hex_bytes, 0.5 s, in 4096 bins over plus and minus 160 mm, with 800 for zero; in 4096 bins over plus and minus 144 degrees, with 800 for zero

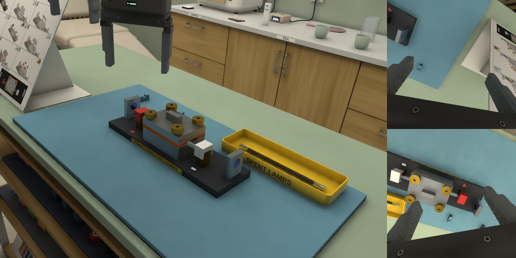R -90 202 615, 0 100 1, -98 0 18, 95. L -260 160 808, 0 100 0, -87 0 49, 110. Camera 1258, 3 48 88, 100 -7 0

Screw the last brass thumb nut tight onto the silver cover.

9338CC6678007FE7FF0008007FF800800800800000
